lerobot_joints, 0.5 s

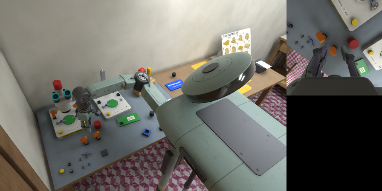R joints 2 101 -79 100 -78 99 -132, 555 378 125, 1 -1 -100, 79 -62 1, 40. Torso joints 619. Base. Camera -162 492 1036, 60 -40 -69, -50 -86 6
{"j1.pos": 1.8, "j2.pos": 100.7, "j3.pos": -79.4, "j4.pos": 99.6, "j5.pos": -77.9, "j6.pos": 98.9, "j7.pos": -132.2, "grip.pos": 33, "t1.pos": 619.0, "forward.pos": 0.0, "left.pos": 0.0, "turn_left.pos": 0.0}

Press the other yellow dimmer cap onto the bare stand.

{"j1.pos": -11.2, "j2.pos": 101.5, "j3.pos": -81.9, "j4.pos": 92.4, "j5.pos": -78.3, "j6.pos": 97.9, "j7.pos": -126.7, "grip.pos": 33, "t1.pos": 619.0, "forward.pos": -0.2, "left.pos": 0.0, "turn_left.pos": 0.0}
